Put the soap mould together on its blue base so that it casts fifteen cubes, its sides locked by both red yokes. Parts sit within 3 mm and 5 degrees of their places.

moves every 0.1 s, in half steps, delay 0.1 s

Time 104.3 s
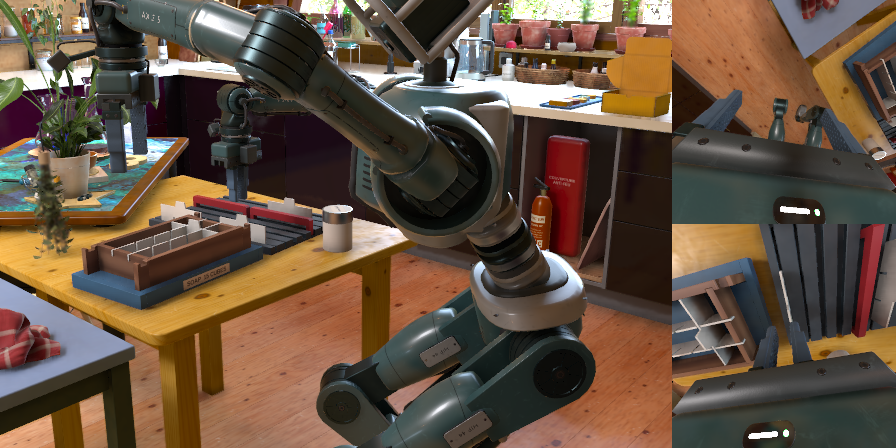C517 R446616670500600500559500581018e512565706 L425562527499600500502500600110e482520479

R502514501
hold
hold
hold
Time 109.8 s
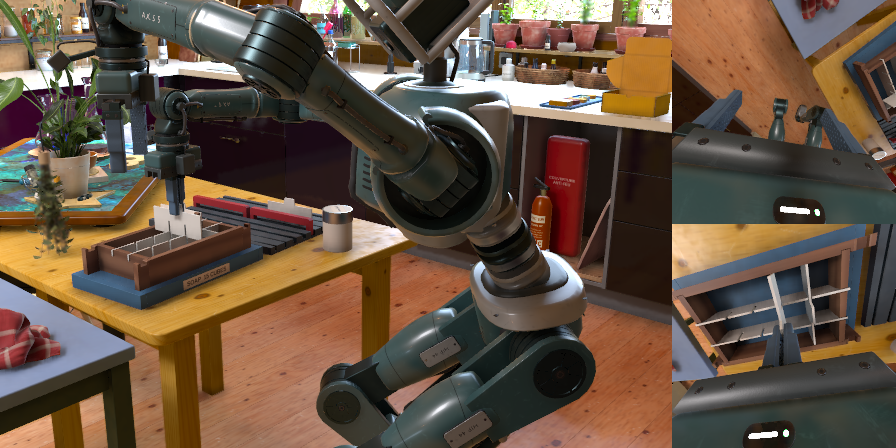C517 R419613632501600501559499581002e475563681 L425562527499600500502500600110e482520479

R500522500
R500520500
R500516500
R500512500
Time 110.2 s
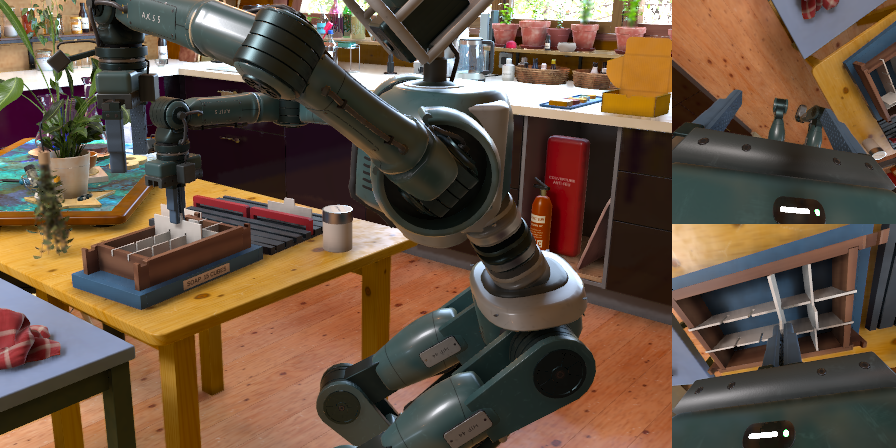C517 R419617632501600501559499581002e475565682 L425562527499600500502500600110e482520479

R500510500
hold
hold
hold
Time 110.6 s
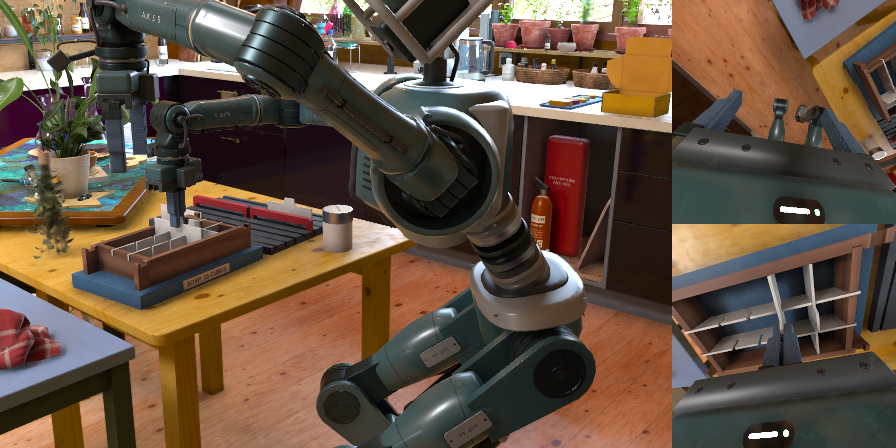C517 R419619632501600501559499581002e475566682 L425562527499600500502500600110e482520479

R500510500
R500518500
R500522500
R500520500
R500516500e500500500
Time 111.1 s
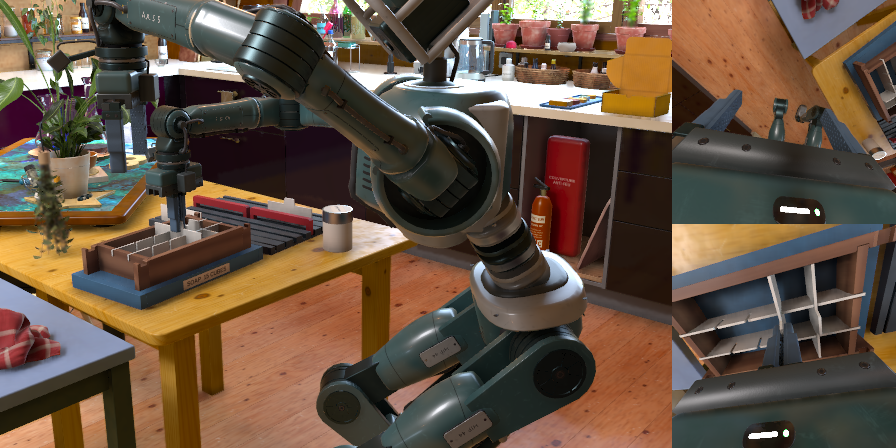C517 R419622632501600501559499581002e475567682 L425562527499600500502500600110e482520479

R500510500
R500504500
hold
hold
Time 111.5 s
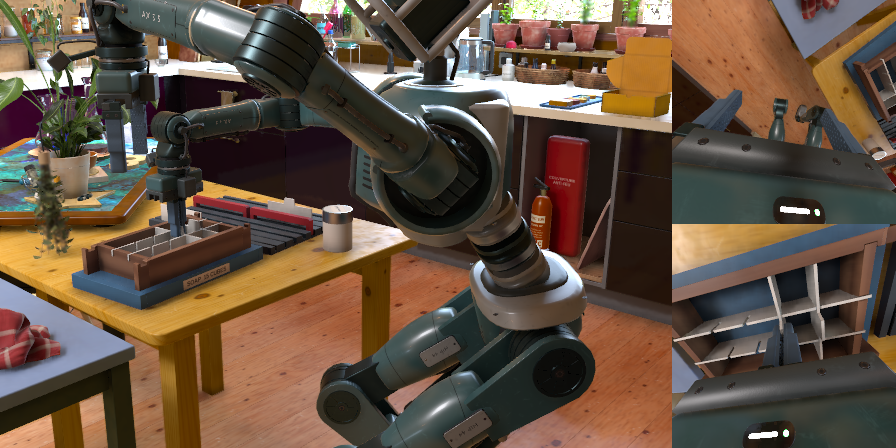C517 R419624632500600501559499581002e475567682 L425562527499600500502500600110e482520479

R500502500500500500516
hold
hold
hold
hold
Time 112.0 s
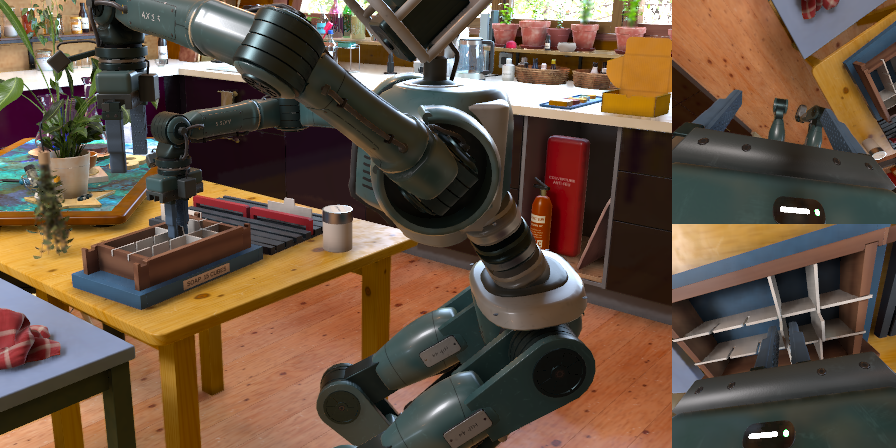C517 R419624632500600501559499581018e475567682 L425562527499600500502500600110e482520479

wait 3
R500496500
R500490500
R500474500
R504458505
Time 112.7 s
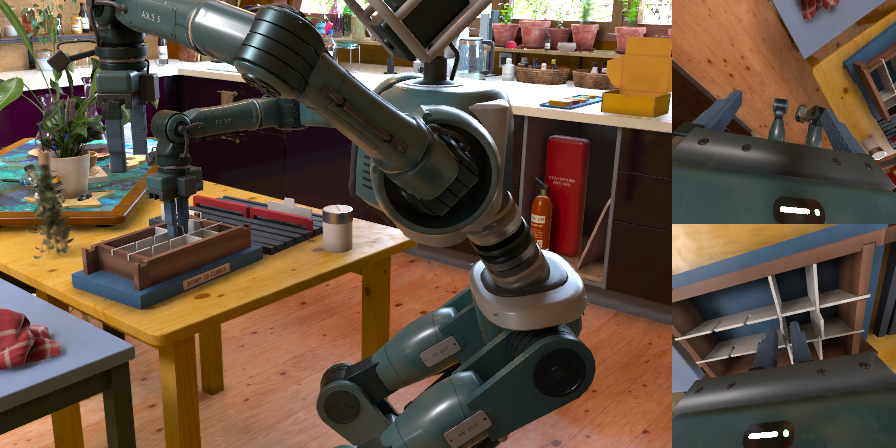C517 R419623632500600501559499581018e475567682 L425562527499600500502500600110e482520479

R518452524
R534456550
R550472573
R562488584
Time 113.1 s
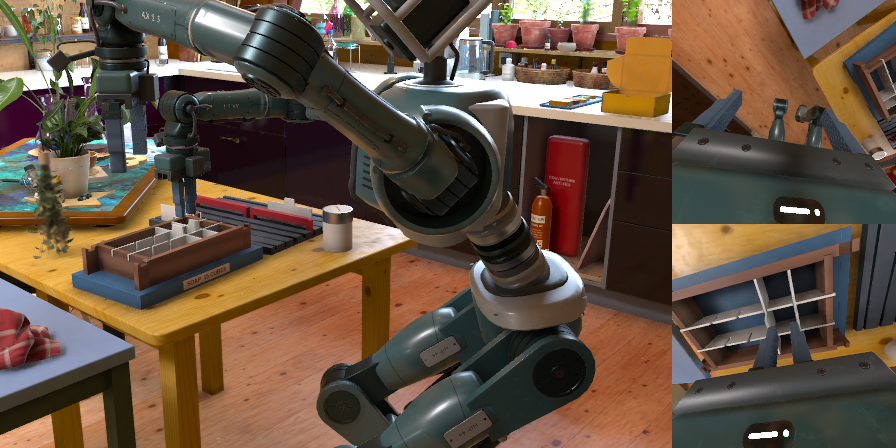C517 R425613641500600501559499581018e482563689 L425562527499600500502500600110e482520479

R565498591
R565500591
R567500592
R565500591
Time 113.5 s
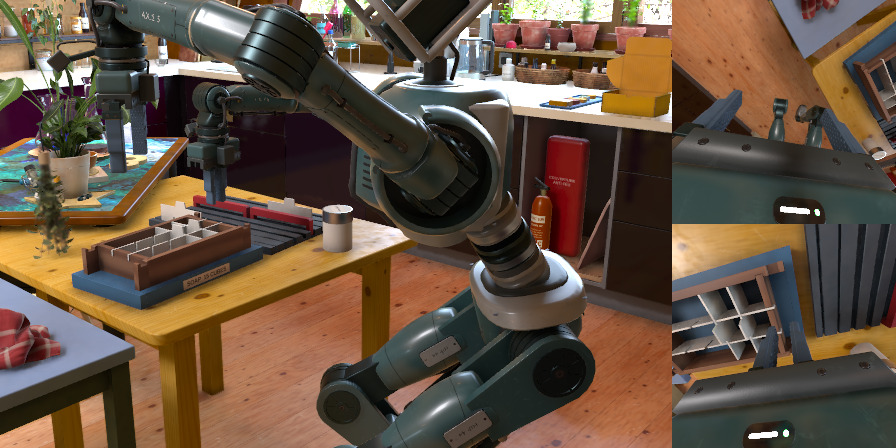C517 R437613657500600501559500581018e496564699 L425562527499600500502500600110e482520479

R564500593
R565500591
R565500591501498498500
R567500592
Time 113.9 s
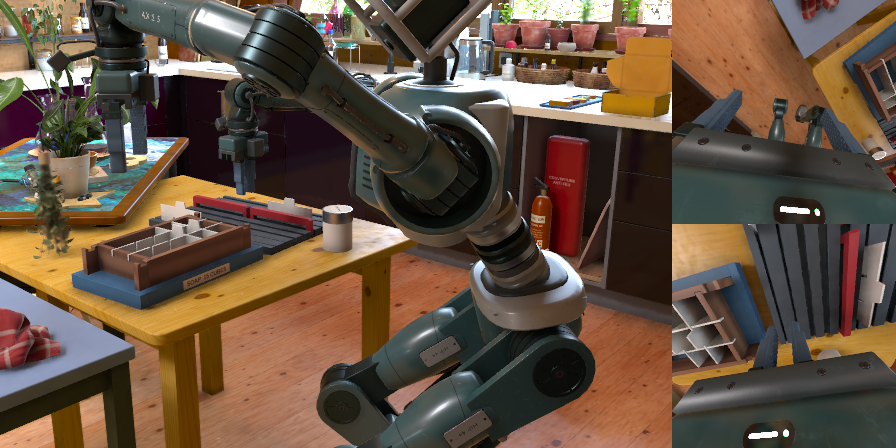C517 R451613676500600501559499581018e516564707 L425562527499600500502500600110e482520479

R565500591
R565502591500500500500
R561508586e579504499
R554516578e567506497
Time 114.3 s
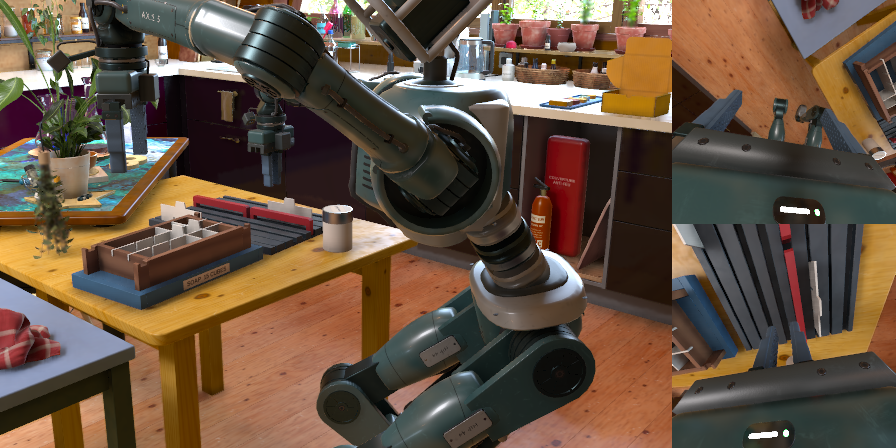C517 R464613695501600501558499581018e536564709 L425562527499600500502500600110e482520479

R537526556e543506497
R522532534e524500498
R508528514e509500501
R502516504e502500501
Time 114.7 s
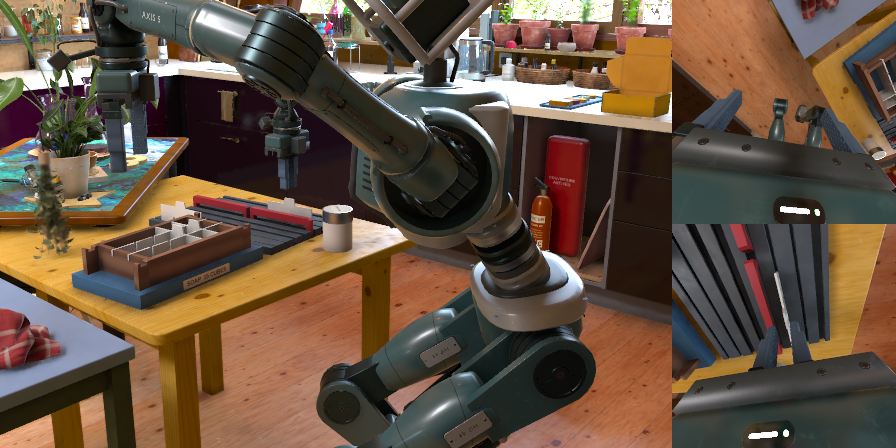C517 R471619705501600501558499581018e546565708 L425562527499600500502500600110e482520479

R500506500
hold
hold
hold
R500504500
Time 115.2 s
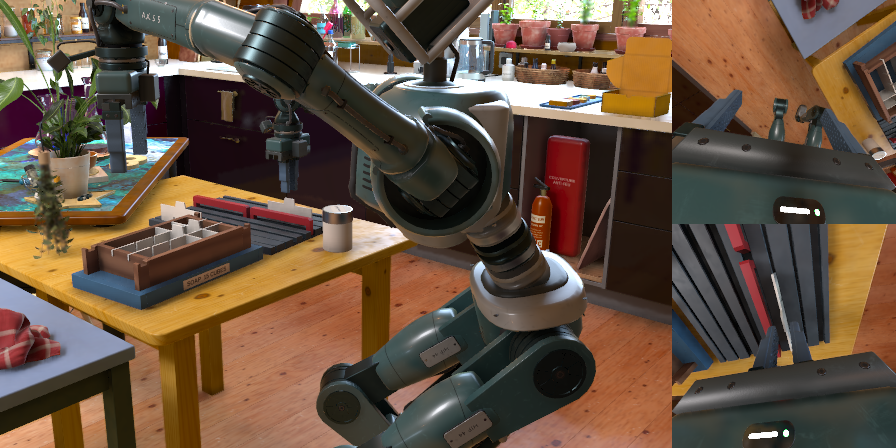C517 R472620706501600501558499581018e547565708 L425562527499600500502500600110e482520479

R500512500
R501524498
R501534498
R500536500
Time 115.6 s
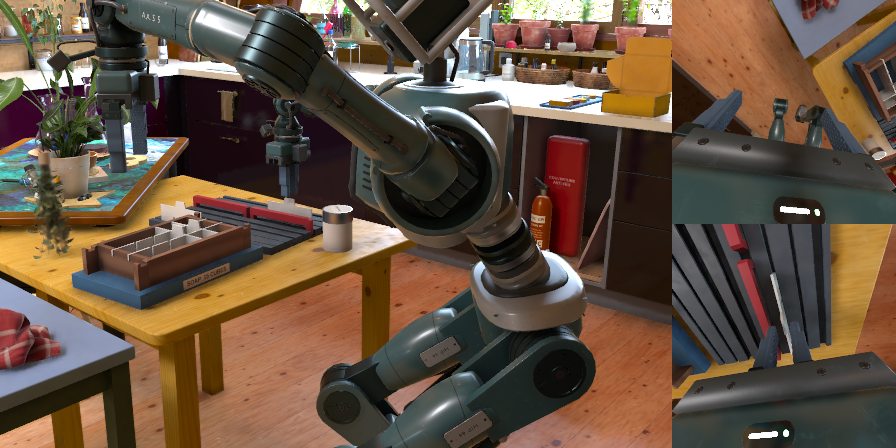C517 R472623706501600501558499581018e547564708 L425562527499600500502500600110e482520479

R499532502
R500524500
R500516500
hold
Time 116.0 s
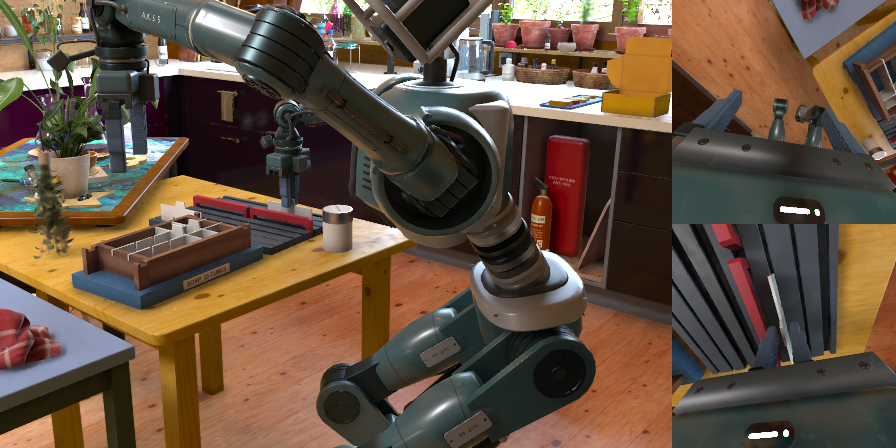C517 R472629706501600501558499581018e546564708 L425562527499600500502500600110e482520479

hold
R500500500500500500482
hold
hold
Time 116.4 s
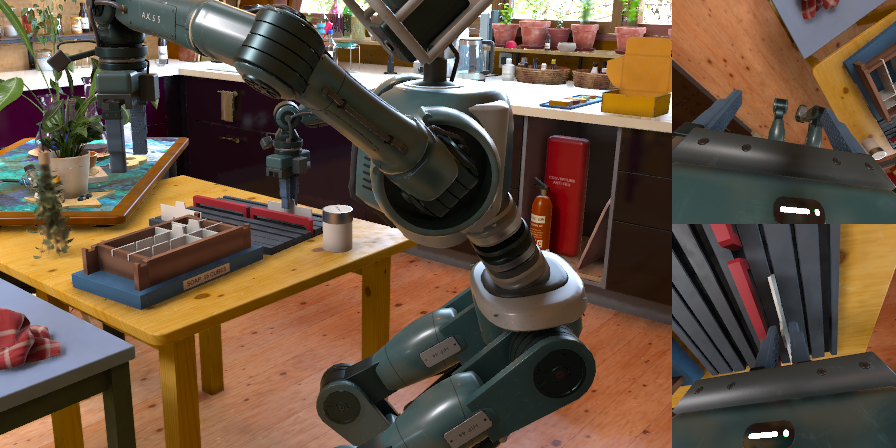C517 R472630706501600501558499581007e546564708 L425562527499600500502500600110e482520479

hold
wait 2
R500496500
R500492500
R501478498
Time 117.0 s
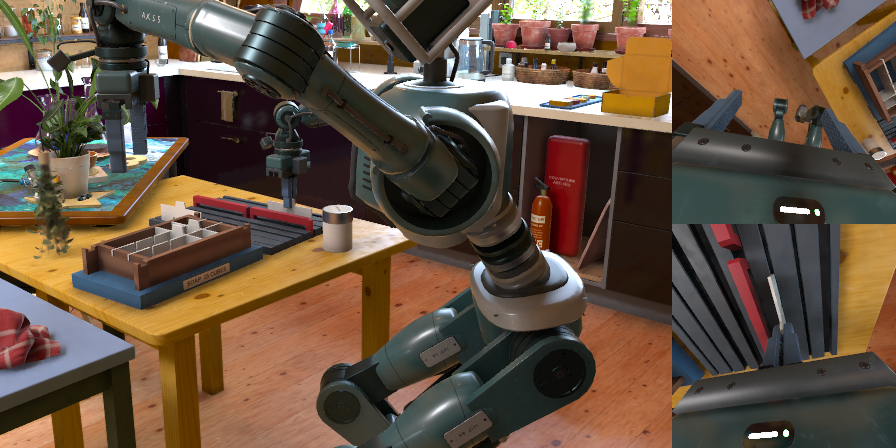C517 R472630706501600501558499581002e546564708 L425562527499600500502500600110e482520479

R499464497
R497442494
R491426488
R479418469
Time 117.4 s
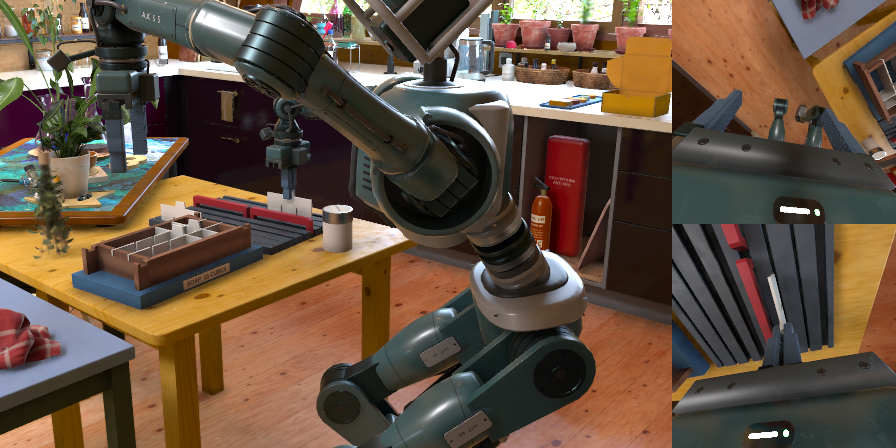C517 R471622705501600501558499581002e546564708 L425562527499600500502500600110e482520479

R464422451
R451436432
R444454421
R439472414
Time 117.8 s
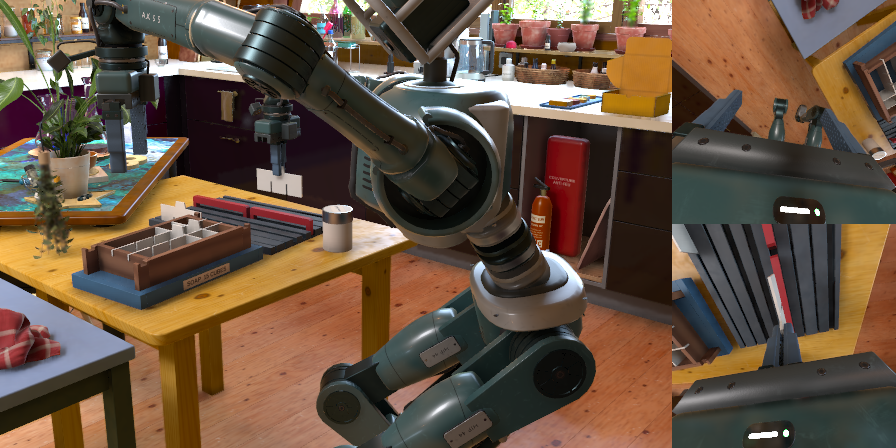C517 R465607696501600501559499581002e538564709 L425562527499600500502500600110e482520479

R436486412
R435494409e409490486 Le500500500
R435498409
R436498412
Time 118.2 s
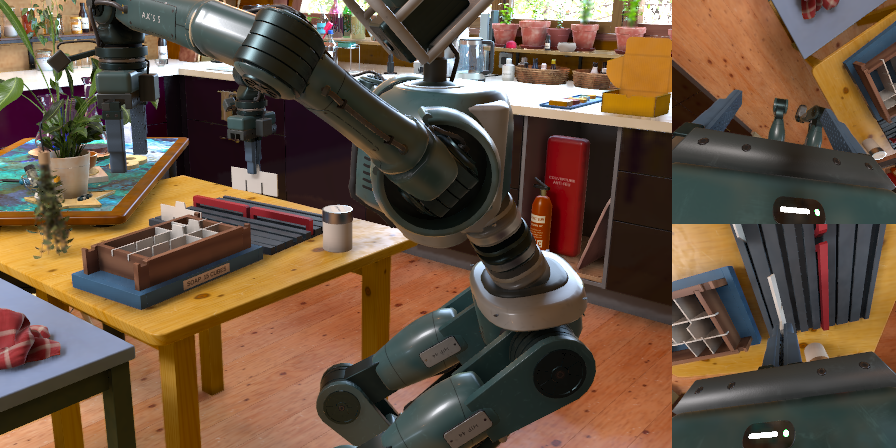C517 R452603678501600501558499581002e518563707 L425562527499600500502500600110e482520479

R437502410
R435502409
R435500409499502502500
R436500412
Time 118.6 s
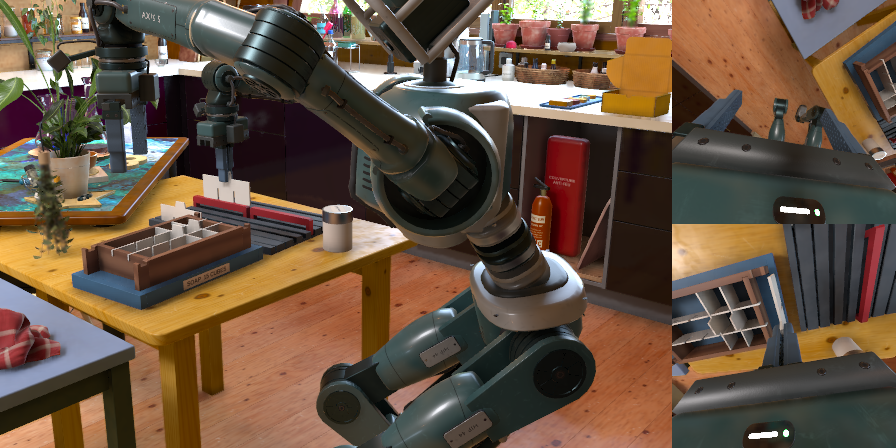C517 R438603659501600501558499581002e499561700 L425562527499600500502500600110e482520479

R436500412
R437500410
R438500411
R440504417
